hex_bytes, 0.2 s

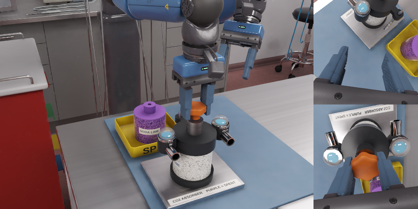R 84 358 617, 0 100 1, -91 0 -40, 39. L 191 332 767, -27 83 -48, -88 0 48, 59. Base. Camera 555, 0 49 87, 100 0 0

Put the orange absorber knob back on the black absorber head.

7F77FD7FF7F781AA8DB3F800800800800800800608800800800
